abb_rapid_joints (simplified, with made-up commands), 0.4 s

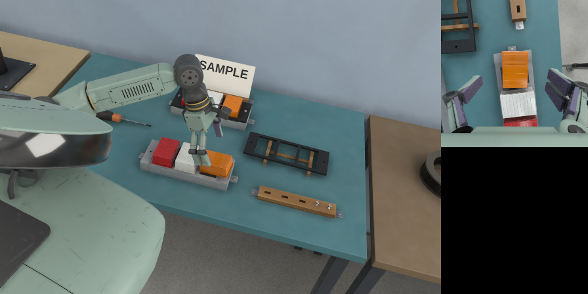R joints -59 97 70 110 66 90 30, 673 -48 100, 2 -33 -94, -100 -8 0, 114. Torso joints 609. Base. Camera -64 -344 894, 67 25 -70, 43 -90 10
MoveAbsJ [-59.3,97.1,70.1,109.7,66.0,89.6,30.2], v10, fine, tool0;
g_MoveTo 114.3;
Set_torso [609.4];
Set_base [0.0,0.0,0.0];

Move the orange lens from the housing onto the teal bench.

MoveAbsJ [-58.8,95.4,73.0,111.7,68.9,86.9,28.5], v80, fine, tool0;
g_MoveTo 72.2;
Set_base [0.2,-0.1,0.0];
